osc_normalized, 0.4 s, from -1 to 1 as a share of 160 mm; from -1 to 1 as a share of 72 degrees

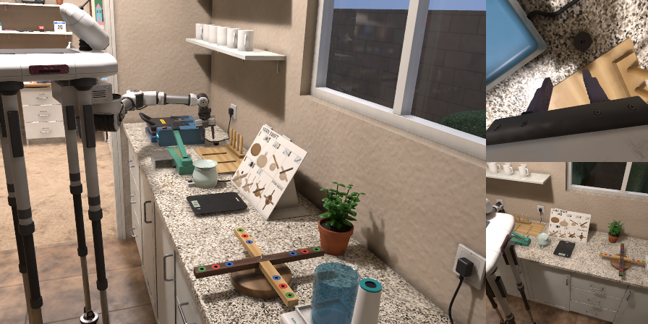R 865 186 944, 20 6 -98, 83 -55 13, 52. Base. Camera -336 -1897 1626, 54 78 -33, 83 -56 4

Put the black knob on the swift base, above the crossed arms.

[0.109, 0.030, -0.025, 0.060, -0.008, 0.014, 0.05, 0.000, 0.000, 0.000]
